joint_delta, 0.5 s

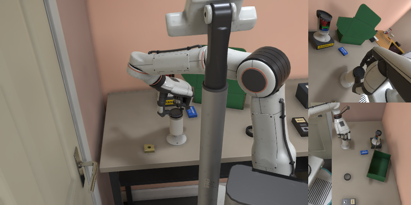R joints -71 6 104 -69 107 85, 329 374 135, 1 -2 -100, 75 -66 2, 27, tips 24 33 156, 24 98 157, 9 64 89, -14 61 80, -31 59 72. Torso joints 435. Base. Camera -612 58 854, 76 33 -56, 36 -93 -5

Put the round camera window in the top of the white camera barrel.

R501504511508482516485t500503499i501496499m500500500r500500500l500500500
